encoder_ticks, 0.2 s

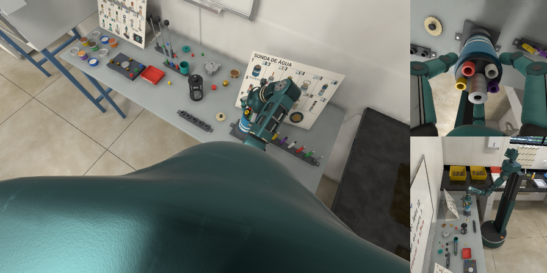R joints 20 27 86 40 -100 114, 531 -88 999, 0 0 -100, -53 -85 0, 77, tips 0 -46 152, 40 23 152, -42 24 152. Torso joints 818. Base. Head 15 67. Camera 87 14 1688, 38 10 -92, 25 -97 0
2273,2351,3022,2500,915,3343,77,0,-46,152,40,23,152,-42,24,152,818,0,0,2048,2213,2806

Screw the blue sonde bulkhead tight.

2257,2307,3096,2418,1022,3537,62,0,-44,152,35,21,152,-37,22,152,818,0,0,2048,2213,2806
